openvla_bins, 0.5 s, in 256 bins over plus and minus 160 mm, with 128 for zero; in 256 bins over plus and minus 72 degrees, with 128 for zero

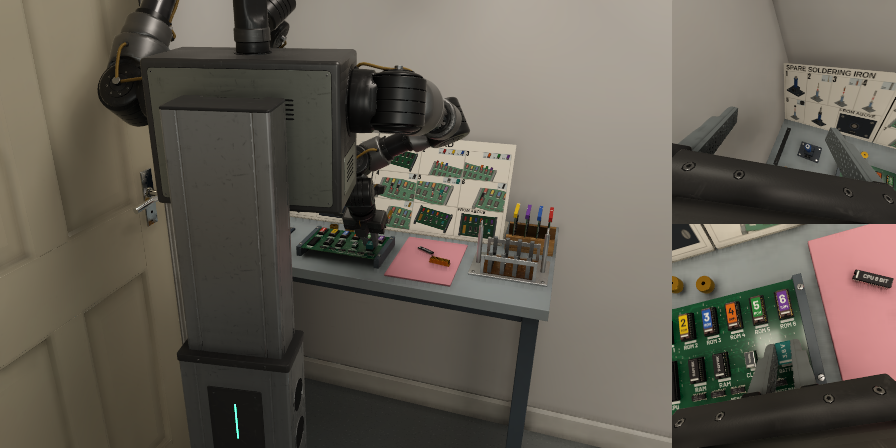R 96 48 1682, 19 61 77, 93 13 -34, 18. L -190 -407 1618, -16 25 96, 91 42 4, 110. Base. Camera 749, -1 -92 -39

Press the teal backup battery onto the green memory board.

128 137 131 128 128 128 0 128 128 128 128 128 128 255 128 128 128
